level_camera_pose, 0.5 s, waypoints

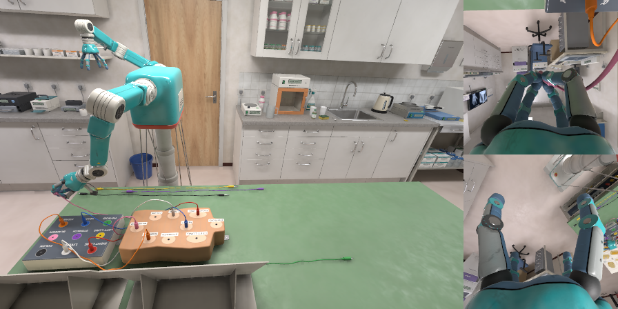R -834 177 1407, 1 100 0, 9 0 -100, 126, tips 0 -73 123, 72 0 123, 0 72 123, -72 0 123. L -705 595 726, -83 54 -13, 47 56 -68, 2, tips 0 12 120, 5 0 122, 0 -4 121, -14 0 122. Base. Camera 1625, 2 47 88, 100 -5 0
R292544602501600500509500400126t500500500i500500500m500500500r500500500 L324649432417554487547556432002t500500500i500500500m500500500r500500500 B500500500

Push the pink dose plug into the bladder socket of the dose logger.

L320645411418554481524502403000t500481487i468500469m500530471r532500474
